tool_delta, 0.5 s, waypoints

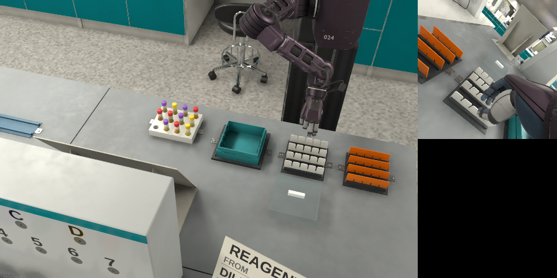R 339 1073 1080, 0 100 0, -28 0 -96, 12, tips 13 26 104, 20 51 105, 5 51 105, -9 34 55, -18 33 50. Base. Camera 1158, 0 72 70, 100 1 0

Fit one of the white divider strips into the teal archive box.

R500500507500500500501t500500501i500500500m500500501r500500501l500500500 B500500500
